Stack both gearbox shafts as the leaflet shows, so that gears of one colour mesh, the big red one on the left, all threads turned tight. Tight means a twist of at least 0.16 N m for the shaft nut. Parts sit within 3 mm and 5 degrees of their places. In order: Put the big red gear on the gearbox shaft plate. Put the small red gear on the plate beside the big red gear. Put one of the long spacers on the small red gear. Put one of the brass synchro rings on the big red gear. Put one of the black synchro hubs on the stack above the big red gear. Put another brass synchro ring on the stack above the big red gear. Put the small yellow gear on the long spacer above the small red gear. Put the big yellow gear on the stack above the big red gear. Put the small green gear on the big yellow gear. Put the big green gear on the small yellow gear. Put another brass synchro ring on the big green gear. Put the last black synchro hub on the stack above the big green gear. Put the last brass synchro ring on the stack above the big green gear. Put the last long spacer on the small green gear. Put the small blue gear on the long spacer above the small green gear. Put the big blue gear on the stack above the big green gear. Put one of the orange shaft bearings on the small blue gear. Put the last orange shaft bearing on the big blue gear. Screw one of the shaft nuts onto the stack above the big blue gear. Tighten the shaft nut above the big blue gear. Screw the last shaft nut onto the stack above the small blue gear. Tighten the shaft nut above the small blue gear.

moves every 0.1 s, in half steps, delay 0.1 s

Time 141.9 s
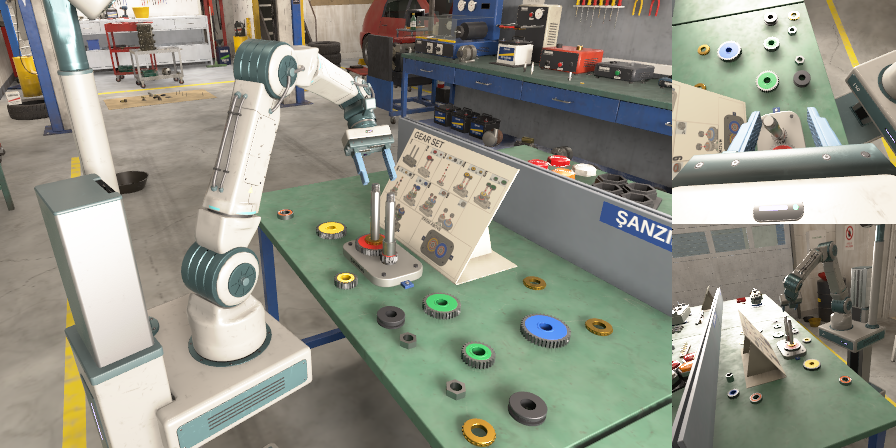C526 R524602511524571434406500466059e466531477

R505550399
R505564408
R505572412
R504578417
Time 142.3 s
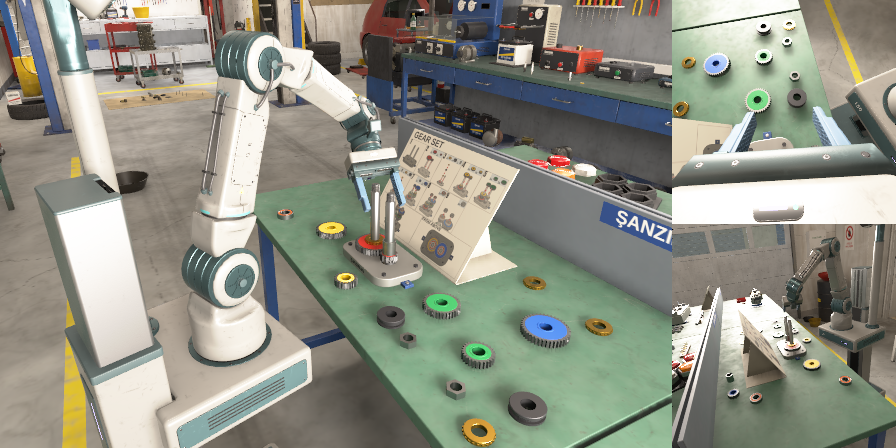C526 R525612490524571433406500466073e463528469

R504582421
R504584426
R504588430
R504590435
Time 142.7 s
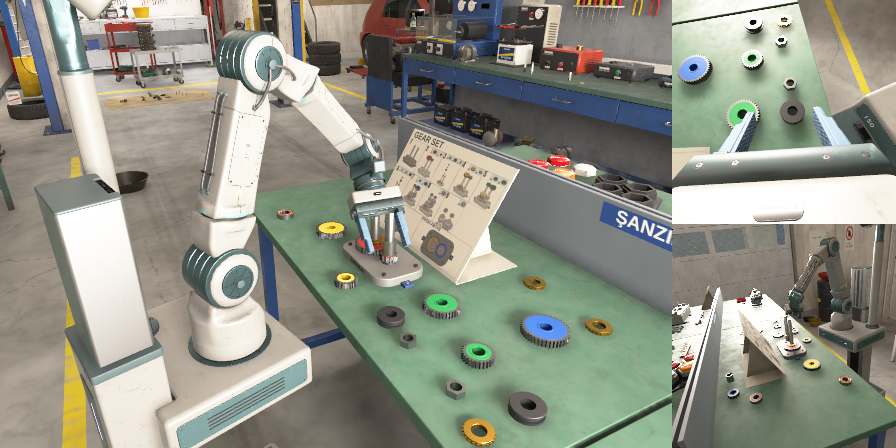C526 R526630474524571433406500466073e466529469

R503586444
R502570460
R501550478
R500526491
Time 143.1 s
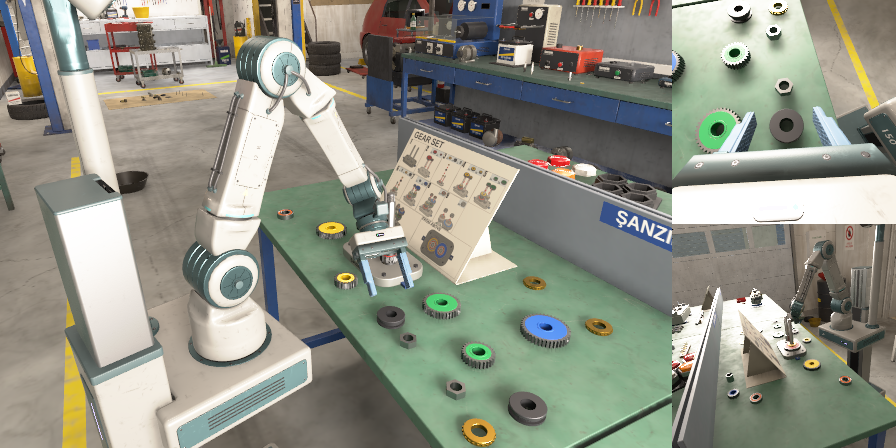C526 R527646463523571433406500466073e474532473

R499508498
hold
hold
R502516499
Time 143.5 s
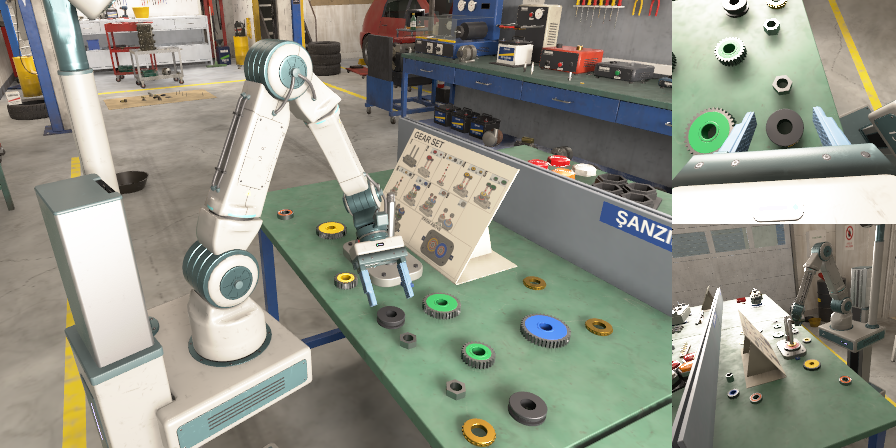C526 R527648463524571433406500466073e474533474

R502534499
R500546500
R500544500
R500536500
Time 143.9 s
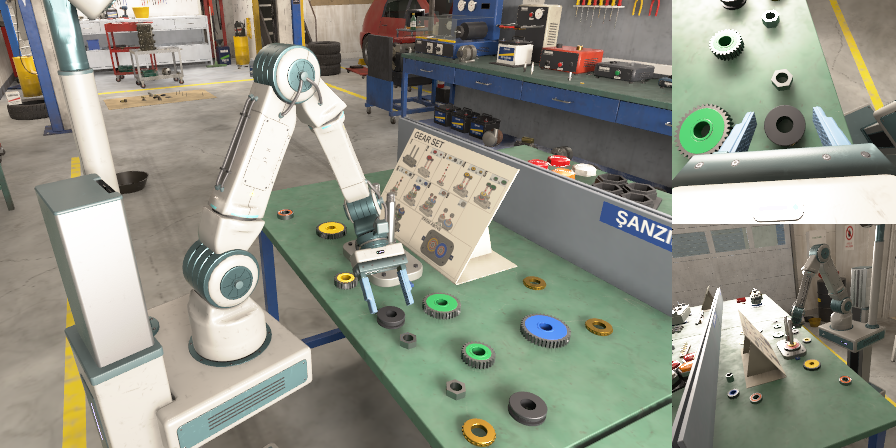C526 R527655463524571433406500466073e480536479

R500524500
hold
hold
R500500500
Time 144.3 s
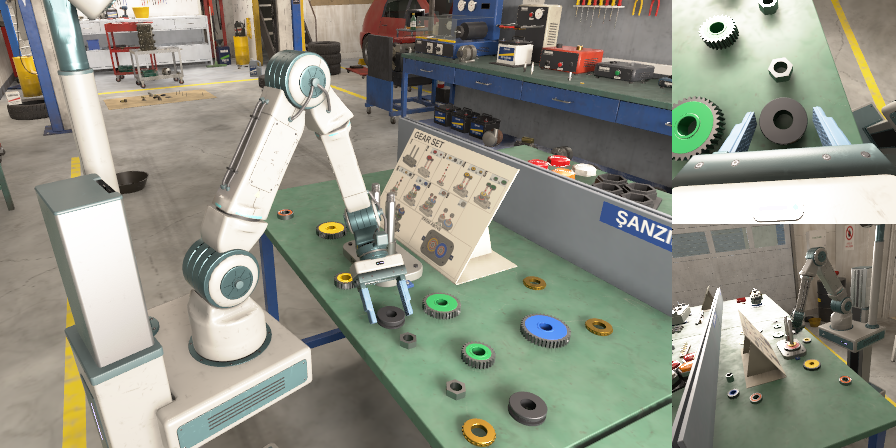C526 R527659463524571433406500466073e482538481

R500500500500500500475
hold
hold
hold
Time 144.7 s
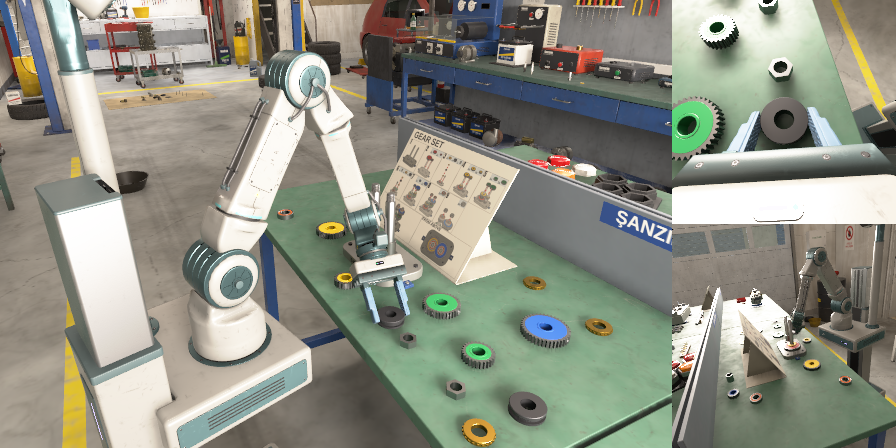C526 R527659463524571433406500466059e482538481

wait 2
R500478500
R501454502
R499424507
R499402513
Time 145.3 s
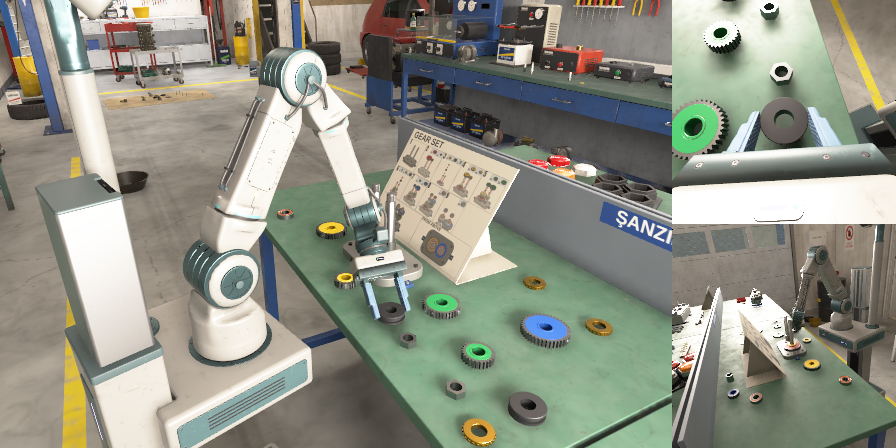C526 R527653463524571433406500466059e476534476

R499392527
R499392538
R499398551
R498402560
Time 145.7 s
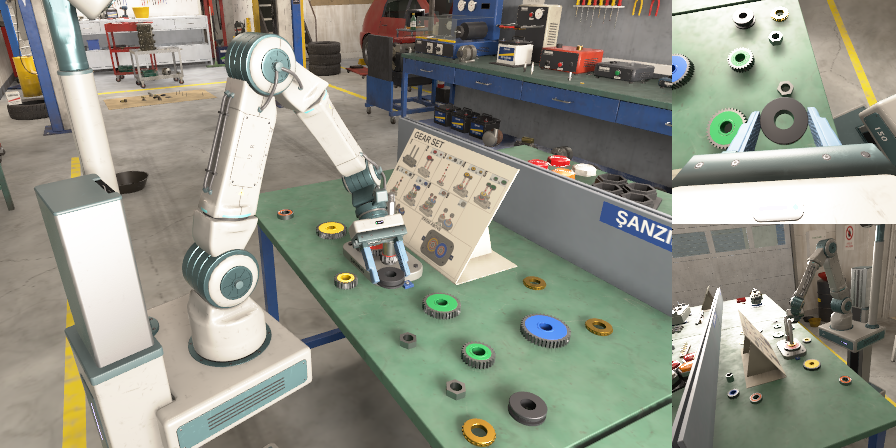C526 R526631469523571434406500466059e464528467

R497410571
R497420580
R495430588
R494438595
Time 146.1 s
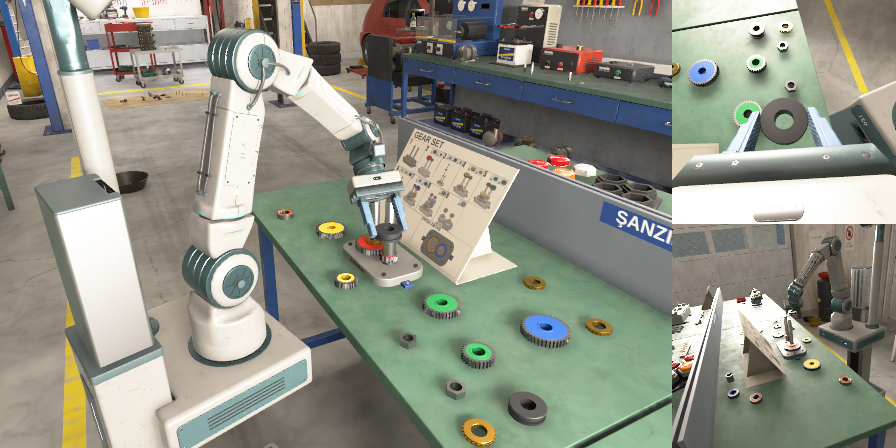C526 R526614484523571434406500466059e461528468

R495448601
R495458605
R495468607
R494478610
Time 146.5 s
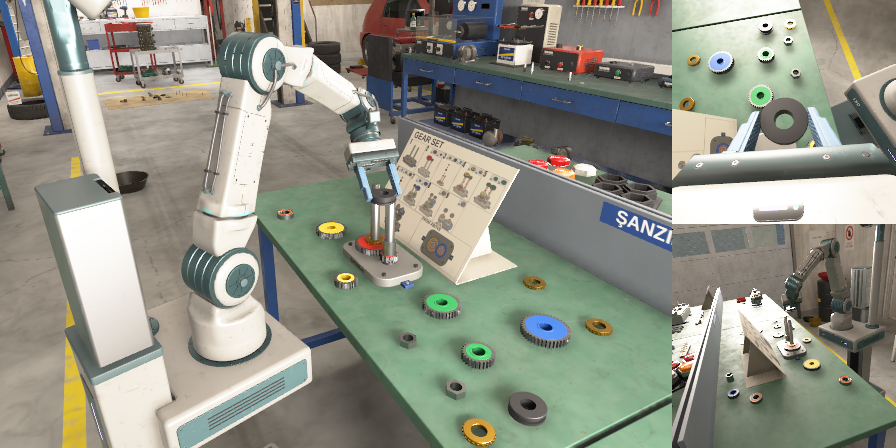C526 R524603506523571433406499467059e466531478

R494494608
R493506602
R496512579
R497512552
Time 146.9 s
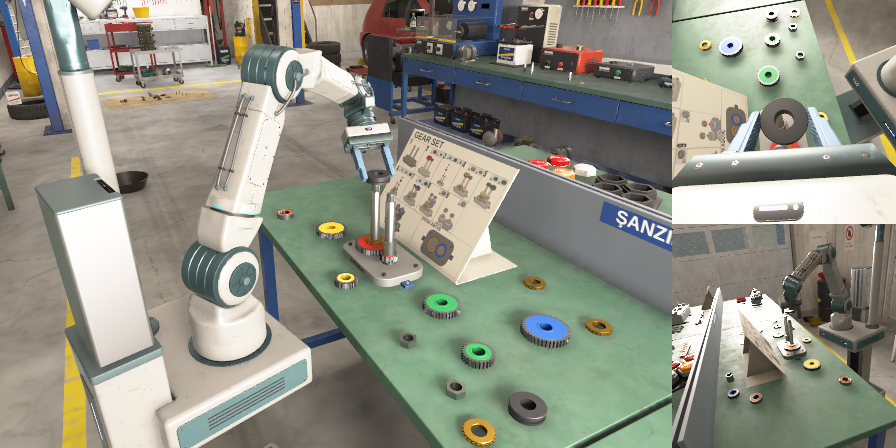C526 R523602528523571433406499466059e472539492

R499508522
hold
hold
hold
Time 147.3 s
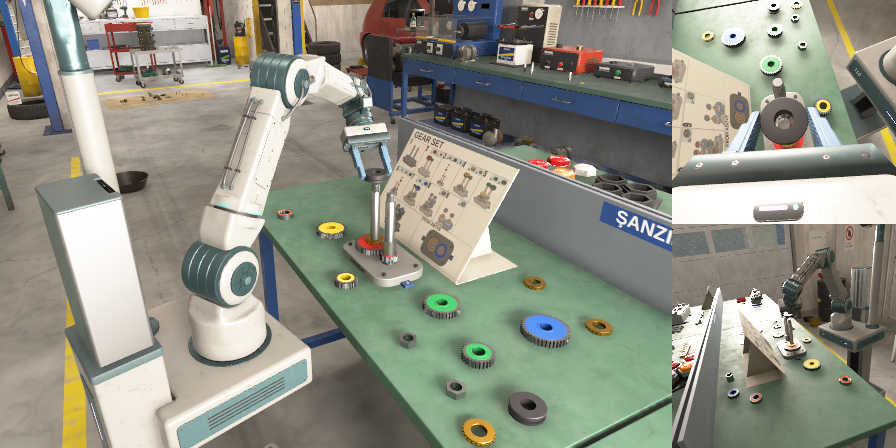C526 R523604532524571433406500466059e472541494

R500498500
R500500500
R500512500
R500524500
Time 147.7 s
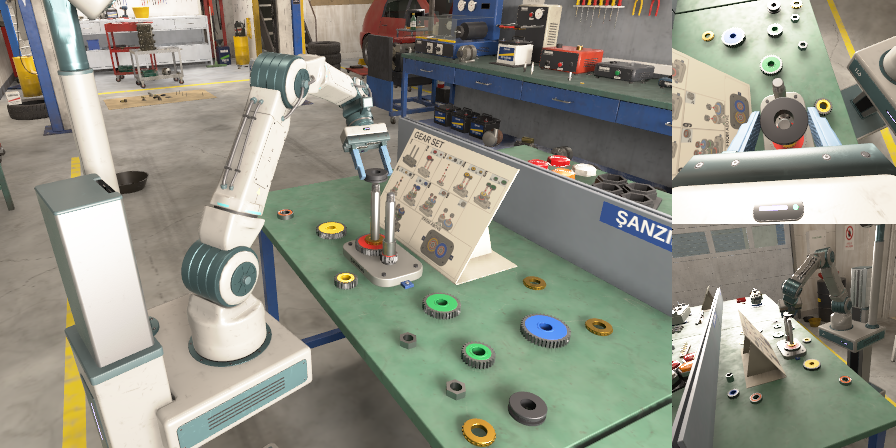C526 R523605532524571433406500466059e473541495

R500530500
R500532500
R500534500
R500540500
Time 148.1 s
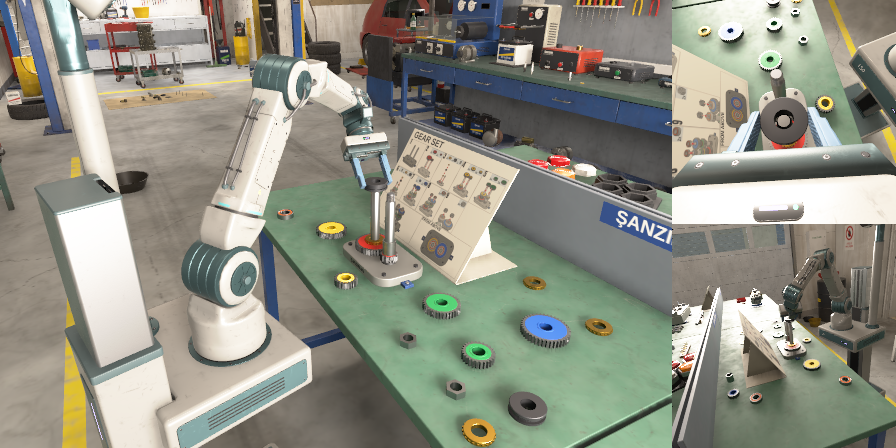C526 R523612532524571433406500466059e474542496

R500554500
R500568500
R500580500
R500582500
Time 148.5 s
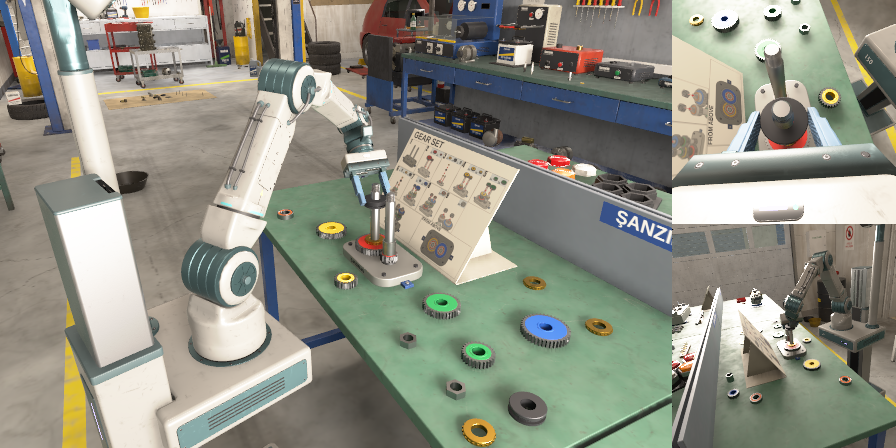C526 R523626532524571433406500466059e476545500

R498580501
R498574501e522526519
R500556500
R499538498
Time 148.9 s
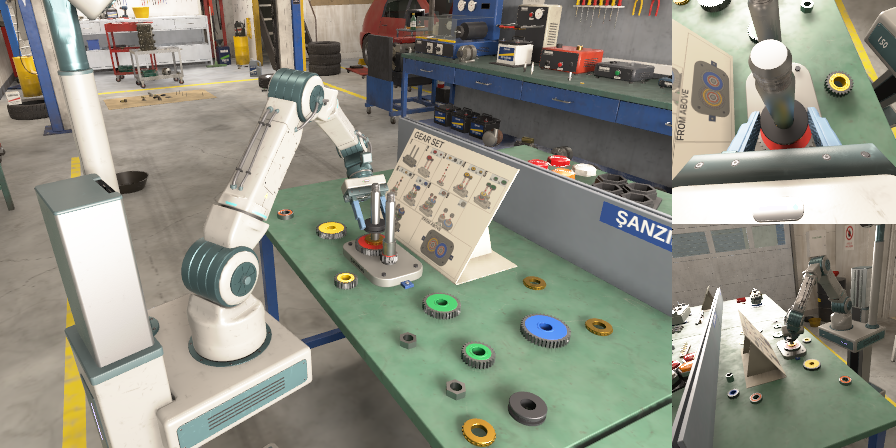C526 R523641532524570433406500466059e480551504

R498522501
R498516501
hold
hold
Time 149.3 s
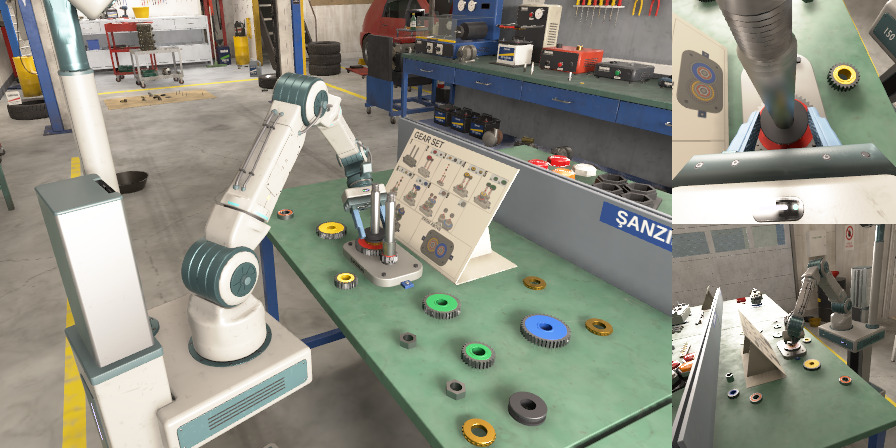C526 R523645532524571433406500466059e481552506

hold
R500498500500500500510
R500498500500500500508
hold
hold
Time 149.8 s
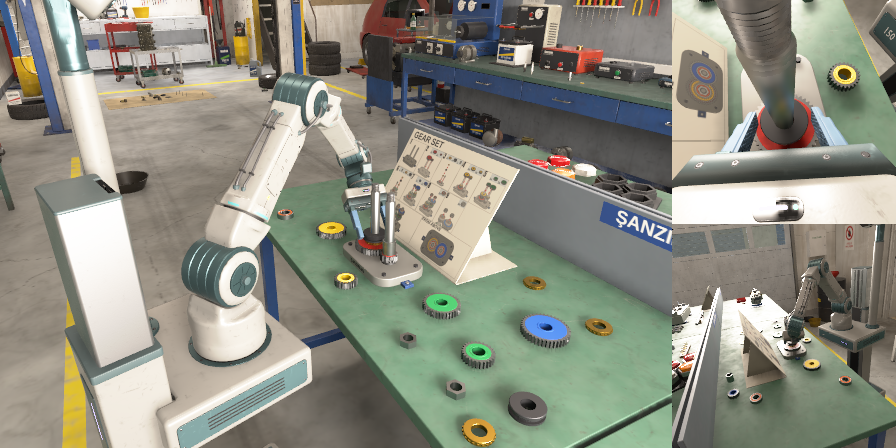C526 R523645532524571433406500466067e481552506

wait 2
R499478503
R498454505
R497424508
R501404506500498500500
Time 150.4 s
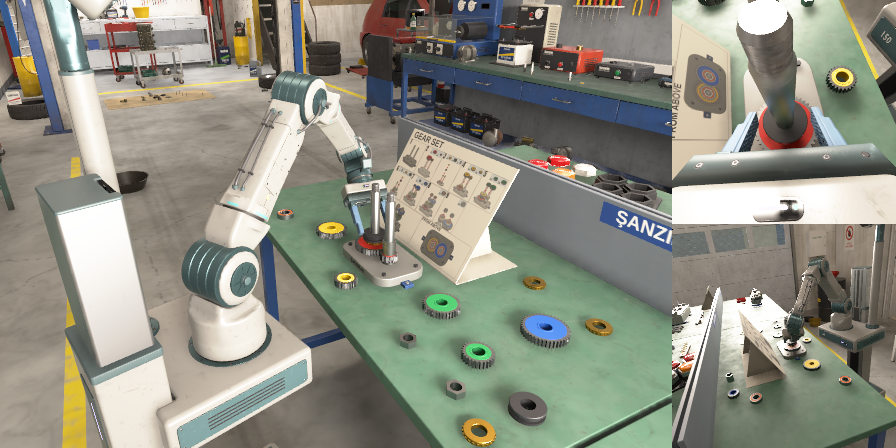C526 R523638533524571433406500466067e479549503

R511392495500496500500
R522394475500494500500
R538404452
R549416439499496498500
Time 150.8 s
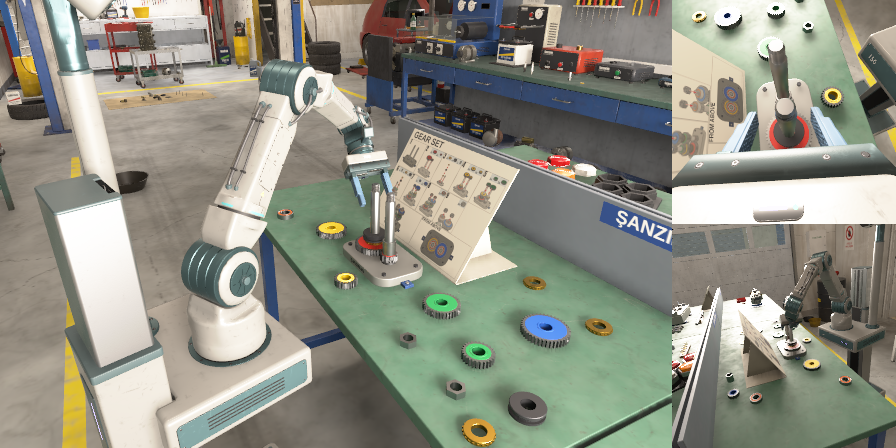C526 R525617531526571435407500463067e475542494

R558432428499496498500
R562444422
R565456416500498500500
R572464415
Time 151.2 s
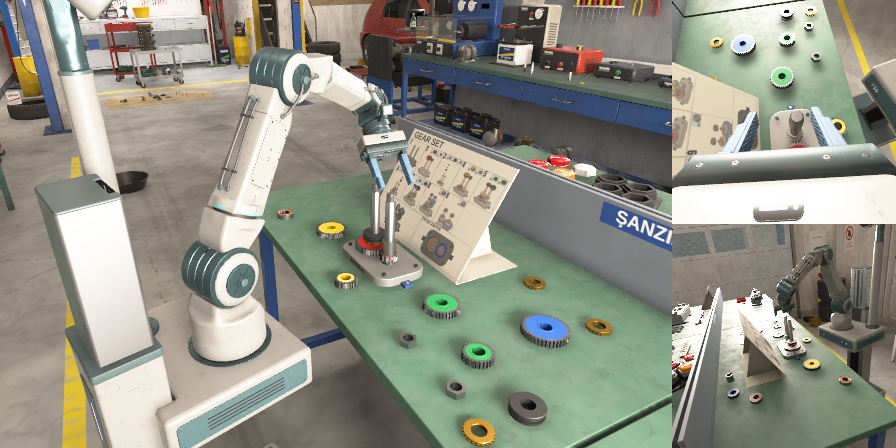C526 R537603516527571435408500462067e474536483

R574474415498498501500
R576484416
R578492415499498498500
R581498416499498498497
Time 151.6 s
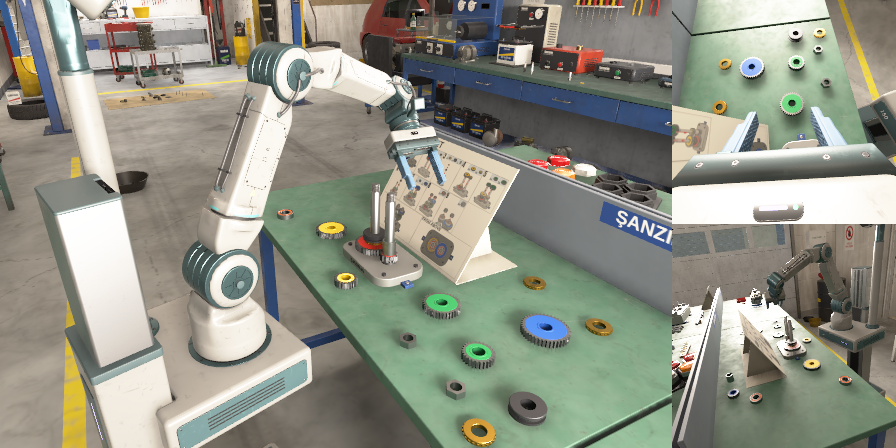C526 R553599498527571435408499461067e476534476

R582506419500498500500
R584514423500498500500
R585520425
R586526427
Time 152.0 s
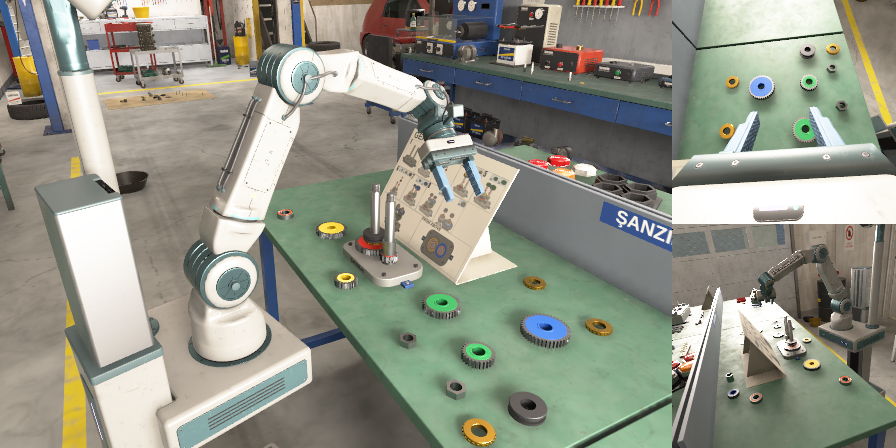C526 R570601481528571435409500460064e483536473

R586534433
R588540437
R588546443
R587552446
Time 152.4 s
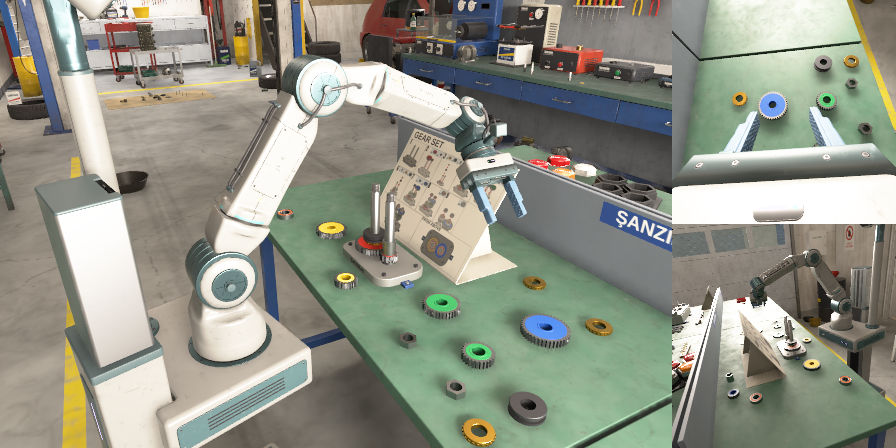C526 R588608467528571435409500460064e495543472

R588558452
R587564459
R586570466
R584574473
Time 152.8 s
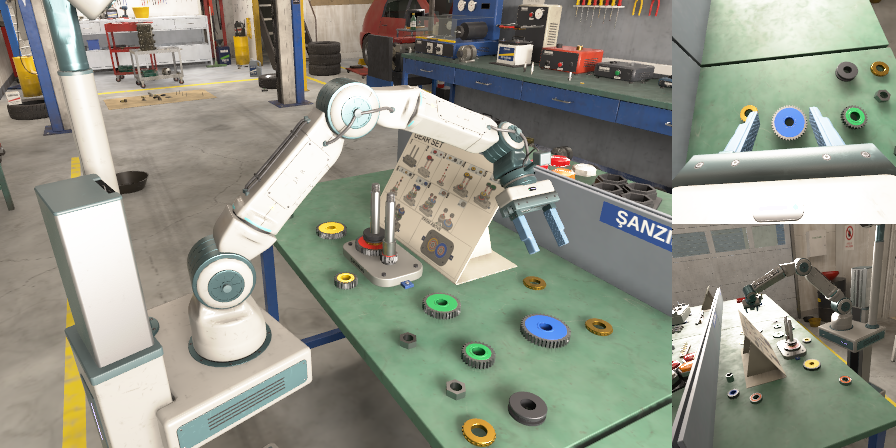C526 R606620458528571435409499460064e510555472

R581578481
R579580486501498497500
R574580493
R565574497
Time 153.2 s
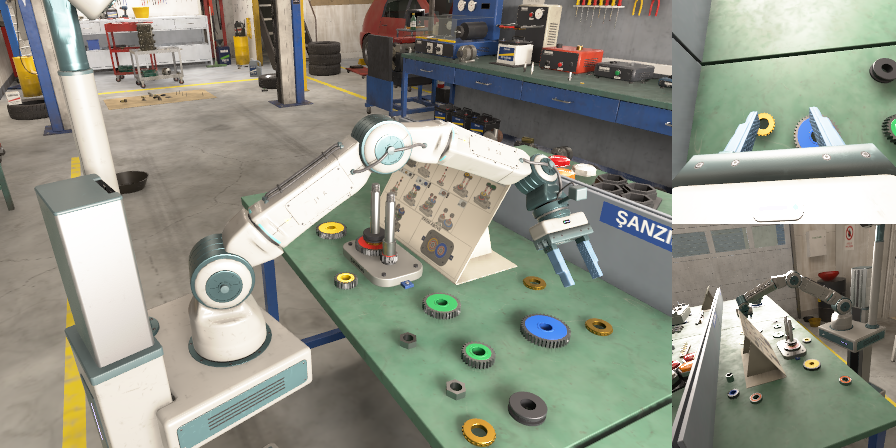C526 R623636453529571436409500459064e524574472

R552562503
R537546505
R519524503
hold
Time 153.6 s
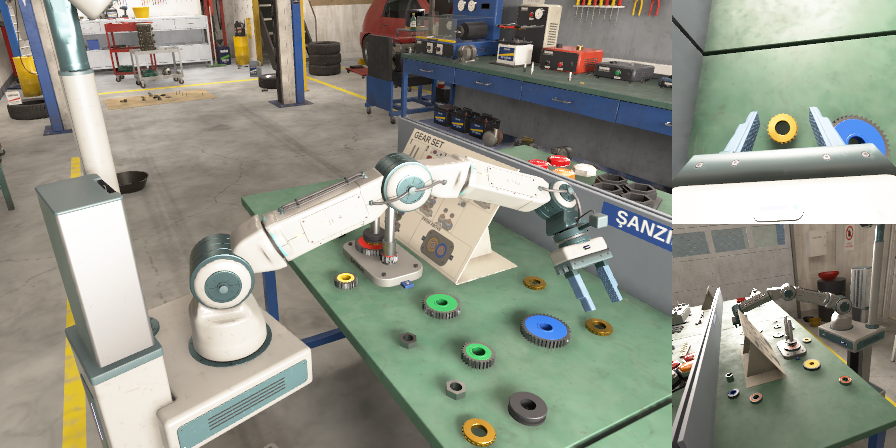C526 R632648454529571436409500459064e531589472

hold
hold
R503516501
R502534499
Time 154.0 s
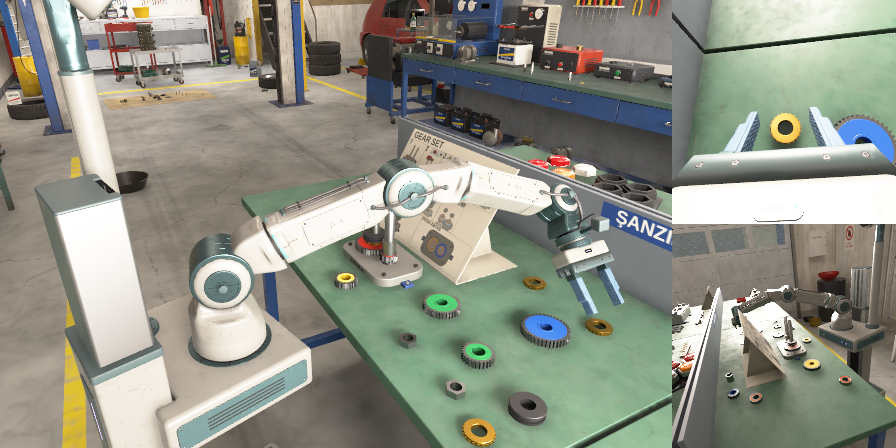C526 R633648454530571436409501459064e531589472

R502548499
R500546500
R500534500
R500524500
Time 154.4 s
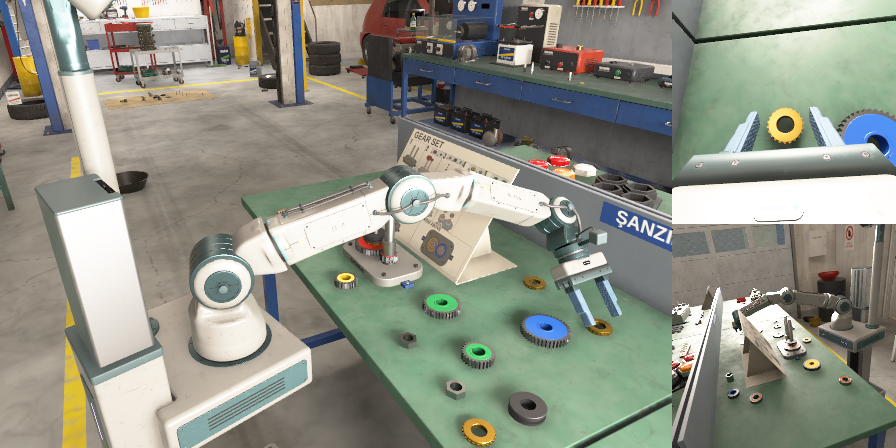C526 R633657454530571436409501459064e533593473

hold
hold
hold
R498500501501500502475
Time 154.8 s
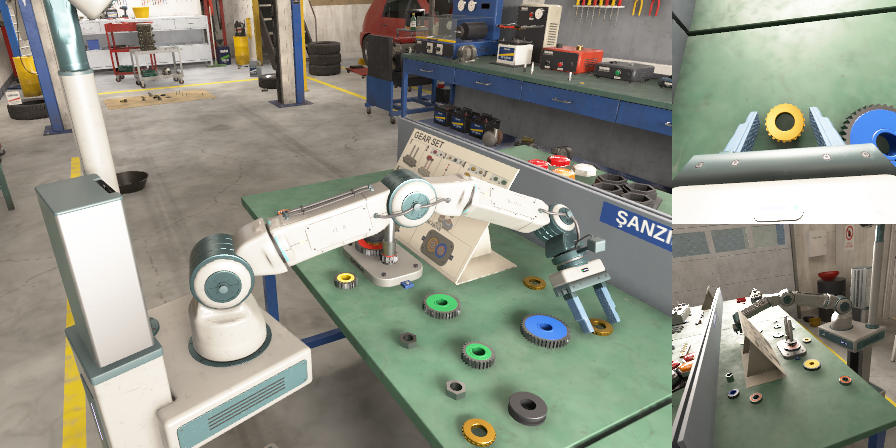C526 R633659454530571436409501459064e533594473

hold
hold
hold
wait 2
R499480498
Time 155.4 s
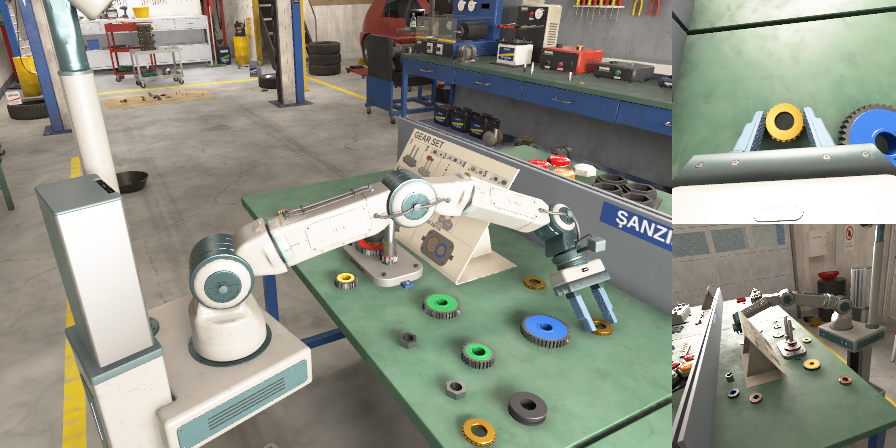C526 R633659454529571436409500459050e533594473

R499456498
R498424501
R495406504
R487394510
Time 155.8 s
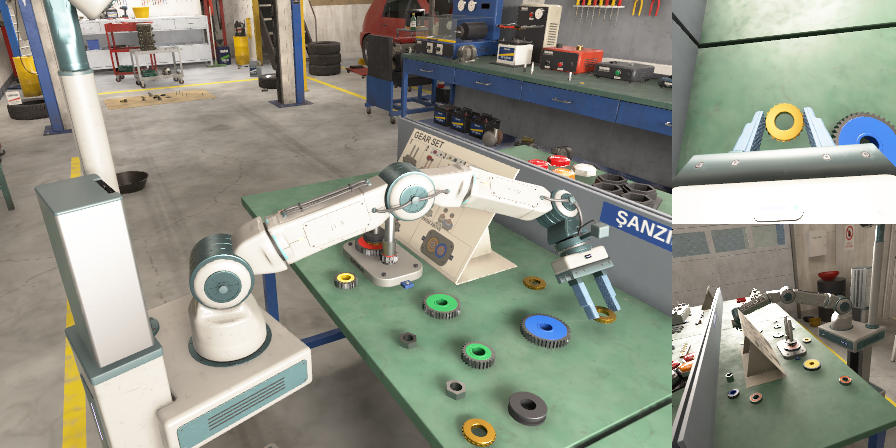C526 R632646454529571436409500459050e531588472

R479392516
R467396524
R457402532498500501500
R445410540
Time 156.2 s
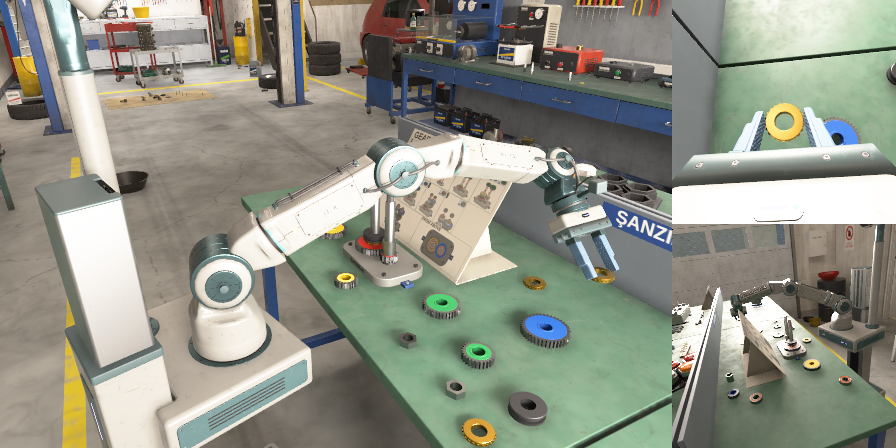C526 R626625458529571436409500458050e524574474

R437418546e447426508
R428430550
R423440554500500500500
R418452561
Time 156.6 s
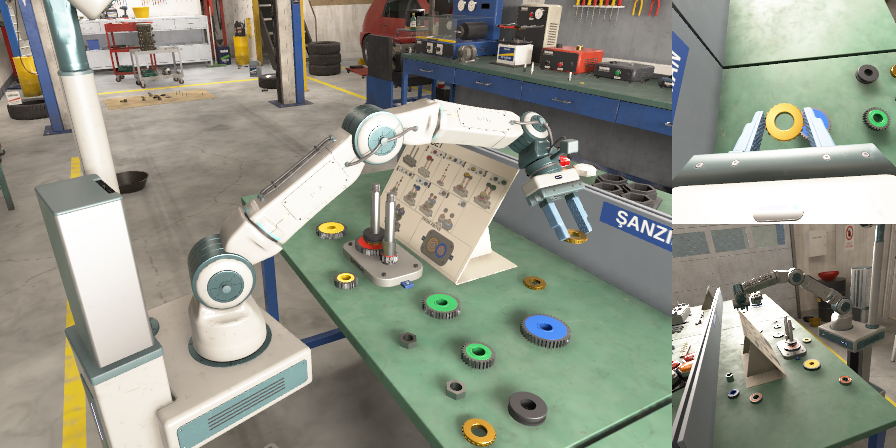C526 R612610468529571436409500458050e513559476

R414460563
R412468563
R412474563
R410480564
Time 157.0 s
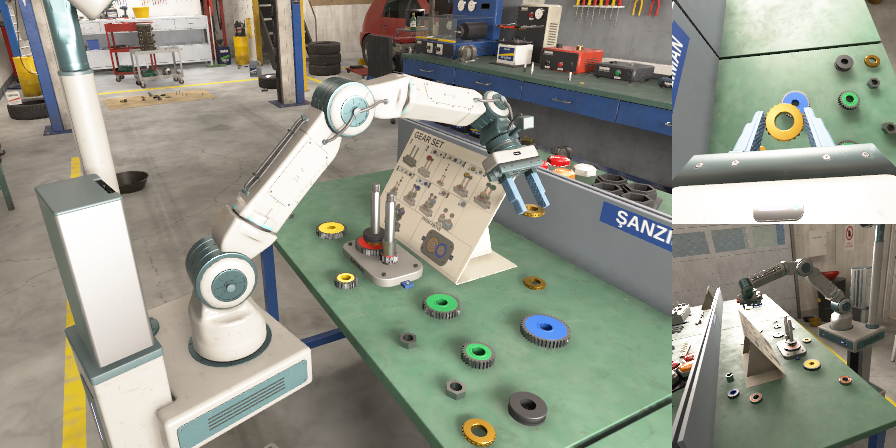C526 R594603482530571436409500458050e499548479

R410486564
R409490565
R409494565
R409496565
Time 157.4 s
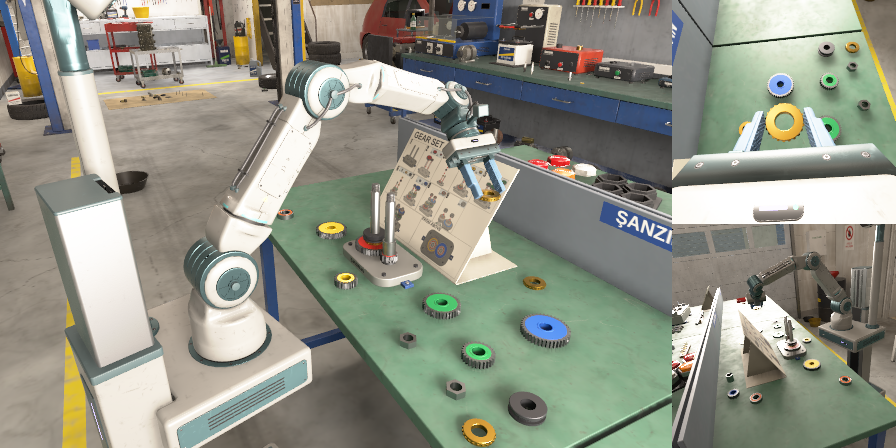C526 R575601495530571436409500458050e488542482

R409498565
R409500565
R409504565
R410506564
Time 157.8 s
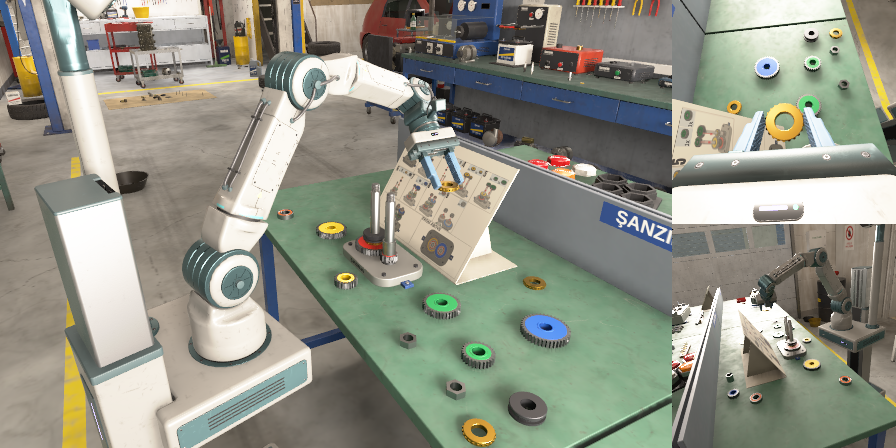C526 R556601508530571436409500458050e480539484

R410508564
R409508565
R409508565
R412508563
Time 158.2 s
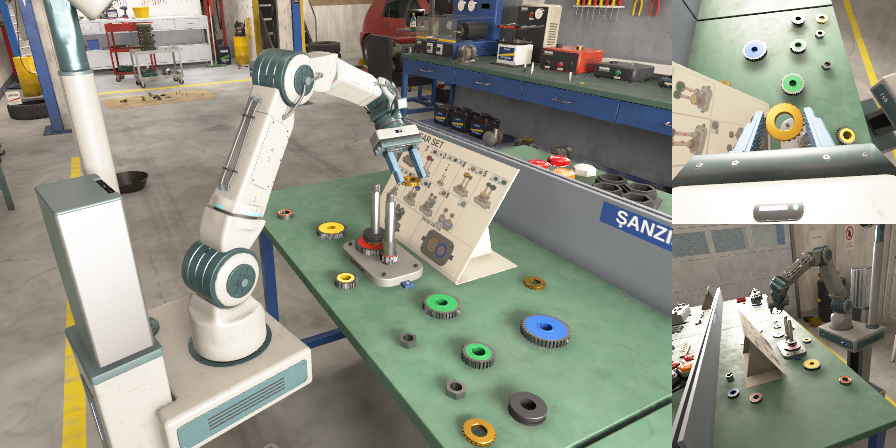C526 R537602522530571436409500458050e474538488

R421510557
R439508545
R457504530
R478500514
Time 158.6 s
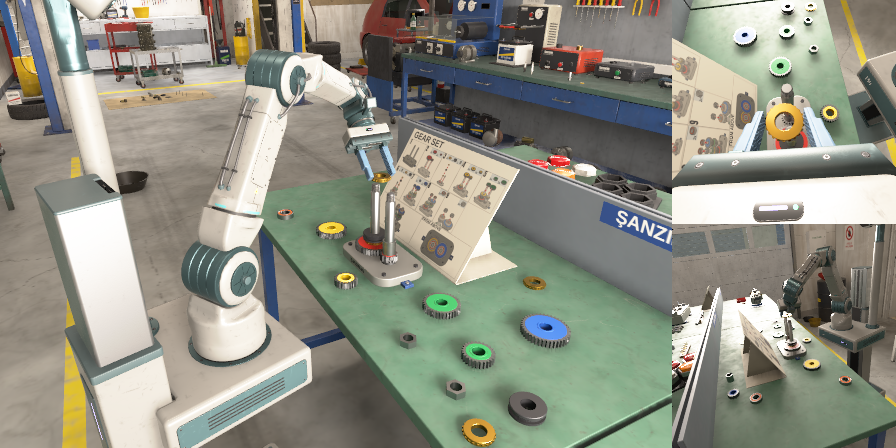C526 R524604532530571436409500458050e471539493

hold
R500500500
hold
R500502500
R500512500
